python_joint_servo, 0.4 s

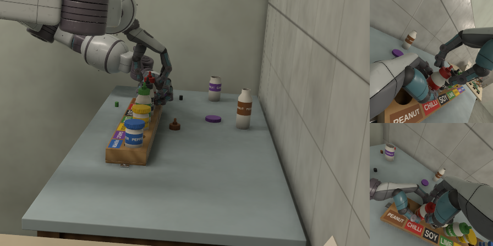R joints 112 -6 -95 95 50 -89 94, 591 350 150, -1 -1 -100, 99 16 -1, 43, tips 21 26 153, 34 89 154, 9 89 155. L joints 18 68 -10 100 148 -43 -16, 591 356 79, -10 -95 -31, -99 11 0, 41, tips 22 -27 153, 34 -88 154, 9 -89 154. Torso joints 455. Base. Camera 1040 -1432 554, -17 94 -29, 98 20 7
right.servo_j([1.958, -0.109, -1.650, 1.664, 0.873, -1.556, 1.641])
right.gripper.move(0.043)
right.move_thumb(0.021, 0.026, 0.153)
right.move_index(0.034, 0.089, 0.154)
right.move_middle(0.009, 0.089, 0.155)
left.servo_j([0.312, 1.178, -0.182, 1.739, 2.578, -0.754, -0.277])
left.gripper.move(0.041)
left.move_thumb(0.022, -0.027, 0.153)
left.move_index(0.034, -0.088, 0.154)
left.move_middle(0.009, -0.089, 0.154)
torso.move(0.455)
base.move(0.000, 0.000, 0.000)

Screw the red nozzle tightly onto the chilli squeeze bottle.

right.servo_j([1.961, 0.042, -1.646, 1.699, 1.034, -1.044, 0.864])
right.move_index(0.034, 0.090, 0.154)
left.servo_j([0.314, 1.176, -0.187, 1.734, 2.576, -0.757, -0.276])
left.gripper.move(0.026)
left.move_thumb(0.024, -0.052, 0.147)
left.move_index(0.032, -0.076, 0.152)
left.move_middle(0.008, -0.077, 0.151)
torso.move(0.456)
